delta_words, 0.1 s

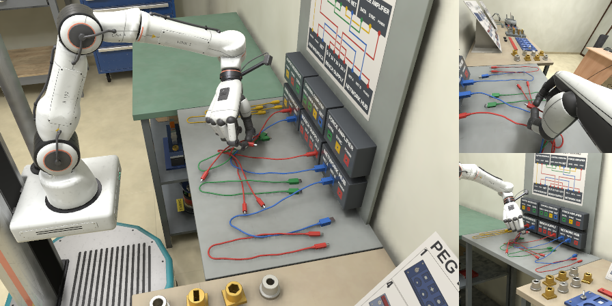R 31 693 905, 33 92 -20, -47 -2 -88, 0, tips 26 53 154, 27 78 156, 9 64 89, -14 61 79, -32 60 72. Base. Camera 775, -2 62 78, 100 3 0

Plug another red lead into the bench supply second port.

R right 18 up 1 away 11 ccw 9t502523487i504478486m500500500r499500500l501499500
